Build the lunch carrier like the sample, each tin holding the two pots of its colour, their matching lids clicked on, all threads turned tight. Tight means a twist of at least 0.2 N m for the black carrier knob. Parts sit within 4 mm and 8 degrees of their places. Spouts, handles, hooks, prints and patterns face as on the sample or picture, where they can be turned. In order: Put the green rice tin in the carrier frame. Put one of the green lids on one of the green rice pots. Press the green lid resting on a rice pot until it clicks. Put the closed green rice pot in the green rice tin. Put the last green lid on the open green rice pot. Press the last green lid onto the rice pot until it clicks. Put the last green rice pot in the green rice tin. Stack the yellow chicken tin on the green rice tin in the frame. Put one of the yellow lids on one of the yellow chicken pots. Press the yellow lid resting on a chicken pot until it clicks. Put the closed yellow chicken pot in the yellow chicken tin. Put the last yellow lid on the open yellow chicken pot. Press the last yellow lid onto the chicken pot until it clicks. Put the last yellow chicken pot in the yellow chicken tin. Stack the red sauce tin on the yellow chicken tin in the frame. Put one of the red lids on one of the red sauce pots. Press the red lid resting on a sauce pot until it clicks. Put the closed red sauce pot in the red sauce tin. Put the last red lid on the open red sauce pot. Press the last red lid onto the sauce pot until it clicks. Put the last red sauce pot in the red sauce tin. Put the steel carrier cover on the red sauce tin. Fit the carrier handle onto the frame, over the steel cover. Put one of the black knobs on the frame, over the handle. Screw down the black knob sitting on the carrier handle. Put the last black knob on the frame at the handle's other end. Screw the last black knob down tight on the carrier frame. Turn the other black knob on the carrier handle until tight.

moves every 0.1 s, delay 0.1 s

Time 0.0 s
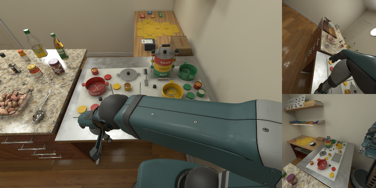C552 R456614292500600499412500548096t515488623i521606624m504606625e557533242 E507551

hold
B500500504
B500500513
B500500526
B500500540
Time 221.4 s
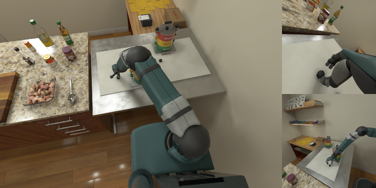C563 R449718405500600500450500586037t515520624i524573626m506573625e495596334 E496562

R500519500
R501513500t501504501i500494500m500496501
R500507500
R500503500t500504500i500494499m500495500
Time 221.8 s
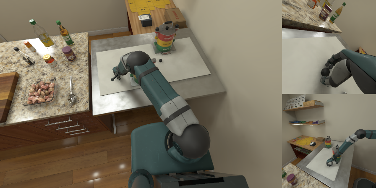C563 R449726405500600500450500586033t515522624i524570626m506571625e494603335 E496562

Rt500505500i500494500m500494500
Rt500505500i500495500m500494500
Rt500505500i500495500m500495500
Rt500501500i500499500m500494500
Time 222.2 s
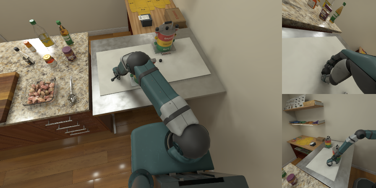C563 R449726405500600500450500586022t515527625i524563626m506564626e494604335 E496562

Rt500502499i500499499m500499499
Rt501508498i500496499m500497498
Rt501514496i499494498m500496497
Rt501513497m500495498
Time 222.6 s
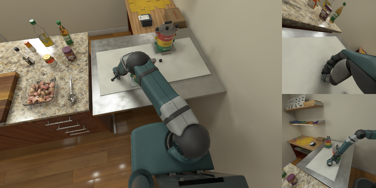C563 R449726405500600500450500586019t515528624i524562625m506563625e494604335 E496562

R501498500t501511497
R501486500
R502471499t501511497m500494498
R505456498i499494498
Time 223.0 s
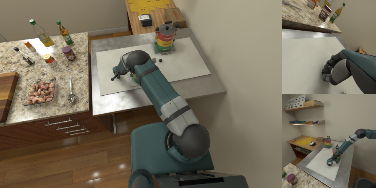C563 R450722405500600500450500586018t515529624i524562625m506563625e495602335 E496562

R510448496500501500500t501512497
R515445495499502500500t501513496i499493498
R518446494499502500500t502515496m499493497
R521447494499503500500i499493498m499492497
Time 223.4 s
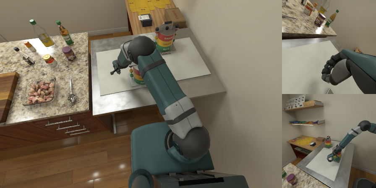C563 R454702403500600500451500587018t515529624i524561625m507563625e498583332 E496562

R522447494499503500500
R525449495499504500500
R528450497499504500500
R533455498499505500500
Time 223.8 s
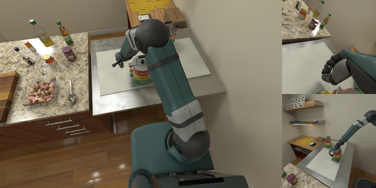C563 R463681401500600500456500590017t515529624i524561625m506563625e505564325 E496562

R536461499500506500500
R534475499500505500500
R527489500500504499500
R516498501t500512497i499495499m500493498
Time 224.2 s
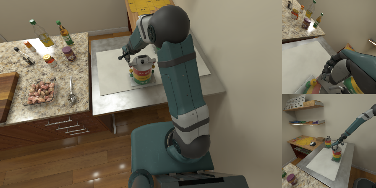C563 R476667400499600500463499593016t516530624i524560625m506563625e513552318 E496562

Rt499509498i499496499m500495498
hold
hold
Rt500510497
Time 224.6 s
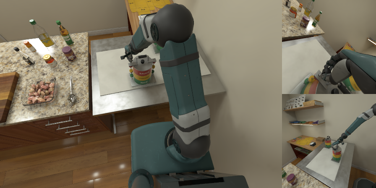C563 R479667400500600500464500593017t515530624i524560625m506563625e515551317 E496562

hold
hold
R499510500
R498519499
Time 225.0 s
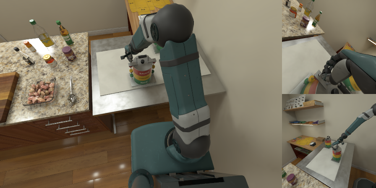C563 R479667400500600500464500593017t515530624i524560625m506563625e515551317 E496562

R498519499
R499512500
R500506500
hold
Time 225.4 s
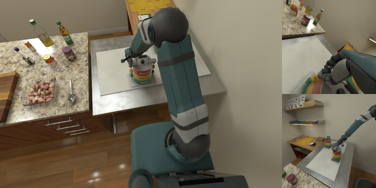C563 R479674400500600500463500593017t515530624i524560625m506563625e514555320 E496562

R500500500500500500500
hold
Rt500507498i499497499m500496498
R500501500t500502500i500499500m500498500
R500503500t500499500i500501500m500501500
